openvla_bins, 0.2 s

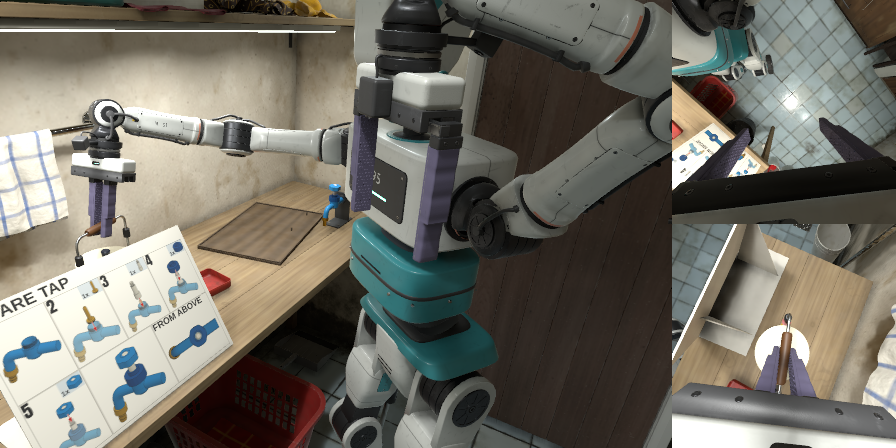R -528 15 1041, -13 98 16, -96 -16 21, 17. L 62 -2 526, -5 91 41, 43 39 -81, 128. Base. Camera 707, 5 -91 -41

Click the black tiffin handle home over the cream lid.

128 128 128 128 128 128 93 128 128 128 128 128 128 255 128 128 128
